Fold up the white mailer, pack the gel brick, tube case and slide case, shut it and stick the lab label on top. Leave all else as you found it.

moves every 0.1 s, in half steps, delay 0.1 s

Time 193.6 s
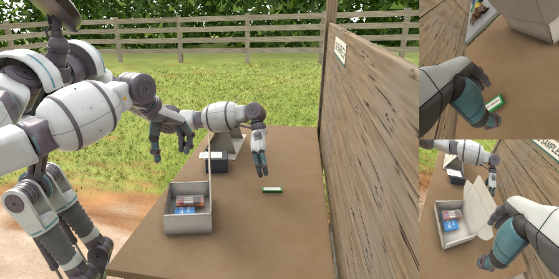C521 R465603499500600500572500569080t521508653i530608654m506608654e368572402 L552666597518598497508501600073t521489654i530395654m506395654e444627666

L547554466501500496500
L518548485
L500532498501500496500
hold
hold
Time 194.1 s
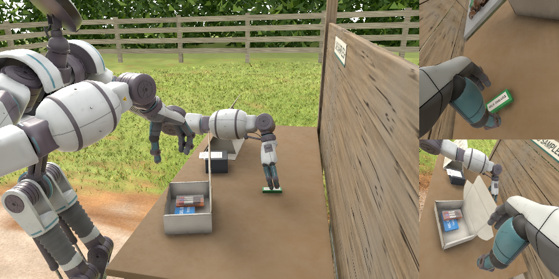C521 R465603499500600500572500570080t521508653i530608654m506608654e368572402 L561677592520598498509501600073t522489654i530395654m506395654e451625653

hold
hold
hold
L498514500t500499500i500502500m500502500
L496528499t500496500i500505500m500505500
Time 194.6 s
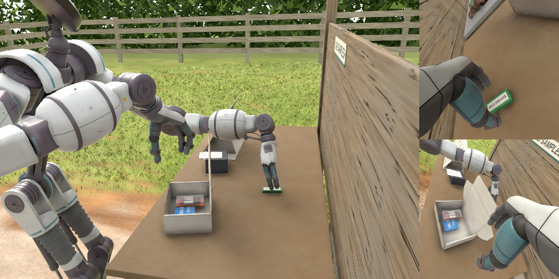C521 R465603499500600500572500570080t521508653i530608654m506608654e368572402 L561677591521598498509500600073t522489654i530395654m506395654e451625653

L493538497i500505500m500505500
L495532497500498500500t500496500i500505500m500505500
L498524498t500496500i500505500m500505500
L498516500i500505500m500505500
L498508500t500496500i500505500m500505500
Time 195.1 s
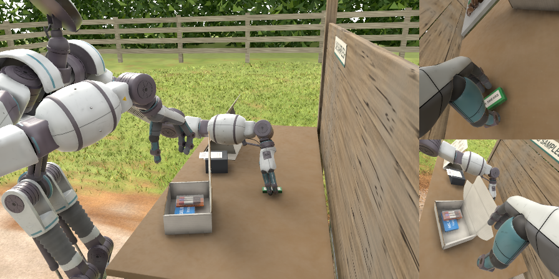C521 R465603499500600500572500570080t521508653i530608654m506608654e368572402 L560684591520598498508500600060t522483654i529403654m506403655e449628652

Lt500496500i500505500m500505500
Lt500496500i500505500m500505500
Lt500496500i501505500m500505500
Lt500495500i501505500m500505500
Lt499495500i500505500m500505500
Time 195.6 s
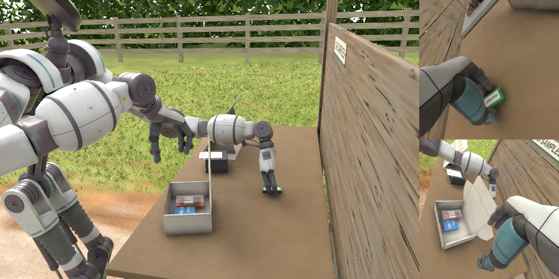C521 R465603499500600500572500570080t521508653i530608654m506608654e368572402 L560685591521598498508501600047t522478654i530409655m506411655e449628652

Lt499495500i500505500m500505500
Lt500495500i500505500m500505500
Lt500494500i500505500m500505500
Lt500494500i500505500m500505500
Lt500499500i500506500m500502500
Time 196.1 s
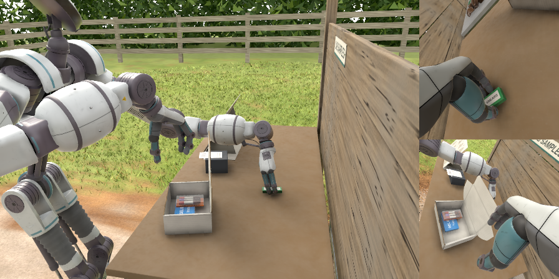C521 R464603499500600500572500570080t521508653i530608654m506608654e368572402 L559685591521598498508501600033t522470654i530415655m506418655e449628652

Li500506500m500500499
Lt500496499i500501499m500502499
Lt500491498i500502499m500503499
Lt501486497i500505498m500504499
Lt501485497i500508498m500505499
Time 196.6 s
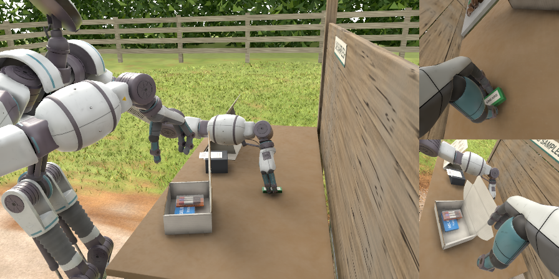C521 R465603499500600500572500570080t521508653i530608654m506608654e368572402 L559685591521598498508501600030t521469653i530418655m506419654e449628652

Lt501487497
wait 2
L500500500
L500494500
L502484500
L502474500
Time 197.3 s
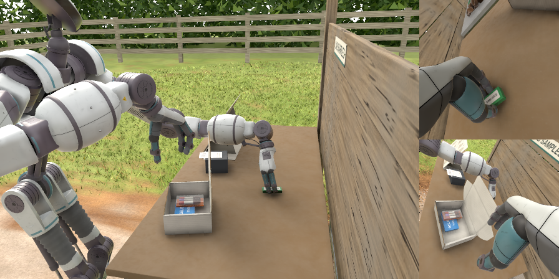C521 R465603499500600500572500570080t521508653i530608654m506608654e368572402 L559684591521598498508500600029t522468653i530418654m506419655e449628652

L500458500
L491448506
L461438523
L424442543
L397450560500498500500
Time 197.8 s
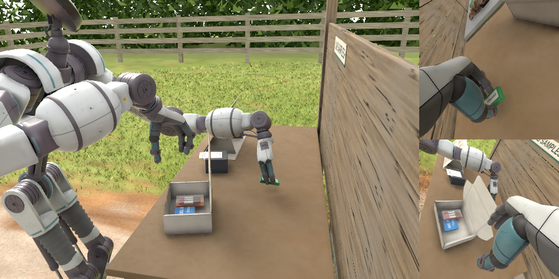C521 R465603499500600500572500570080t521508653i530608654m506608654e368571402 L555672593521598499508500600027t521467653i530418655m506421654e448627657

L384456568
L379460575498498502500
L379462577498498502500
L379462577e401492612
L377464574
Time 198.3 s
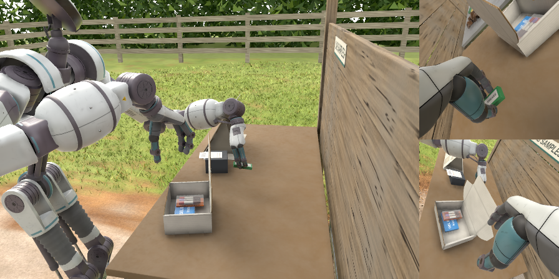C521 R465603499500600500572500570080t521508653i530608654m506608654e368571402 L526662611522598499506500600027t521467653i530418655m506421654e426633685

L370466561498498502500
L364474537
L362480509500498502500
L362486485500498502500
L363494460
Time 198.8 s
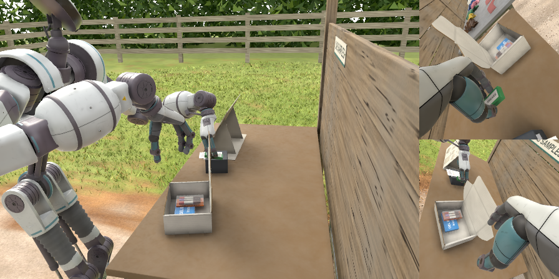C521 R464603499500600500572500570080t521508653i530608654m506608654e368571402 L493654621522598499504500600027t521467653i530418655m506421654e400629709

L372500441e436508519
L390502411498498502500e465530488
L411504383e499552456
L446502361498498502500e537570421
L475502350498498502500e561580392
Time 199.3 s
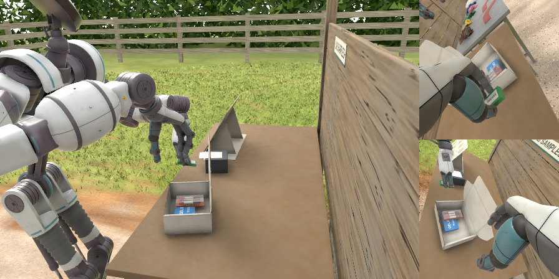C521 R464603499500600500572500569080t521508653i530608654m506608654e368571402 L465655601521598500502500600027t521467653i530418655m506421654e388632711

L494504347e572576376
L501504352e572566372
L504502355500498500500e567554371
L504502359e559546372
L506504371e547534382
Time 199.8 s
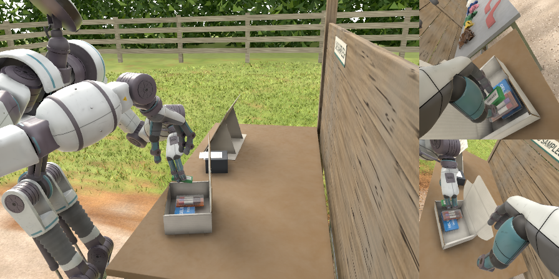C521 R465603499500600500572500570080t521508653i530608654m506608654e368572402 L463656564521598501500499600027t521467653i530418655m506421654e405650681

L506512391498500500500e530528404
L507524432
L505532471
L504526497
L501512504
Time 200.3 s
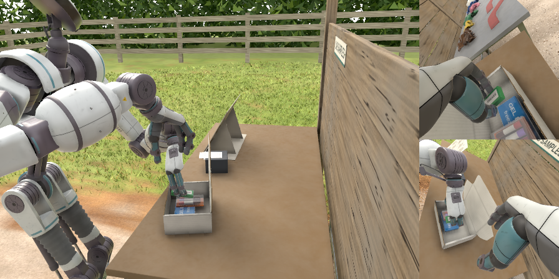C521 R465603499500600500572500570080t521508653i530608654m506608654e368571402 L465660545520598501500499600027t521467653i530418655m506421654e412656660

hold
Lt502489498i499509498m500504498
hold
L502510500
L506530501
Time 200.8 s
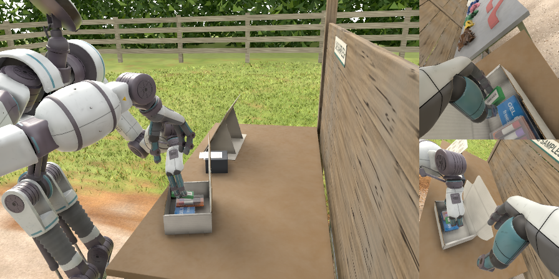C521 R465603499500600500572500570080t521508653i530608654m506608654e368571402 L465661545521598500500500600027t522467653i529418655m506422654e411656661

L508552501
L506564501t501492498i500506498m500501499
L502562500
L498552500t501491498i500507498
L500538500t501490498i500508498m500502499
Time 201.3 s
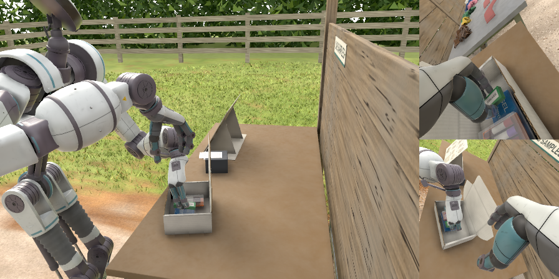C521 R465603499500600500572500570080t521508653i530608654m506608654e368571402 L466674545520598500500500600028t522468653i529418654m506422653e406658662

L498532500t501492499i500507499m500502500
L498524500
hold
L500506502t500490498
Lt501489498i500506498
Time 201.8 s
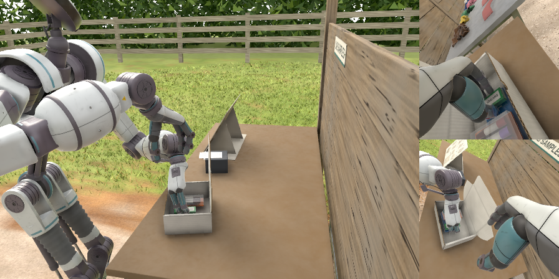C521 R464603499500600500572500570080t521508653i530608654m506608654e368571402 L466679545521598500500500600028t522468654i529419655m506422653e403659663

L502506502t501488497i500507498
Lt500490498i500506499
L502504502t500497500i500502500m500501500
Lt500501500i500499500m500499500
Lt500501500
L500502500t500501500i500499500m500498500
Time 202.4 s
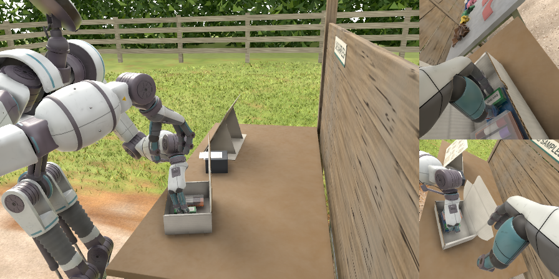C521 R464603499500600500572500570080t521508653i530608654m506608654e368571402 L466680545521598499500501600029t522469654i529418655m505422653e403659663

Lt500501500i500499500
L500500500t500503500i500497500m500495501
L502496502t500506499i500493500m500490501
L500488500t500506499i500493500m500489501
L496462501t500503500m500493501
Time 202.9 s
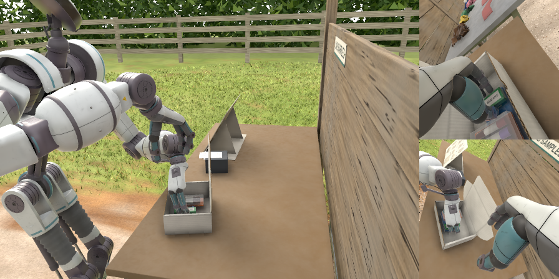C521 R465603499500600500572500570080t521508653i530608654m506608654e368571402 L466680545521598500500500600038t522473654i529414655m505416654e403659663

L492432499
L491400508500498500500t500499500e531490491
L490390522500494502500
L501416567499484506500t500499500
L514454609498474511500
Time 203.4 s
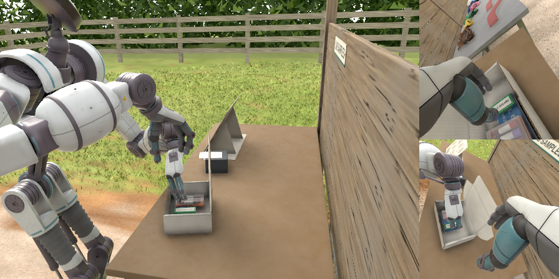C521 R465603499500600500572500570080t521508653i530608654m506608654e368571402 L464662547521598500498500600046t522476653i529409655m505409655e409657662

L524482640496468513500
L526488644496468511500e442474599
L526492644498468511500e439470594
L526494640498468511500e440468589
L526492640498468513500e442462587
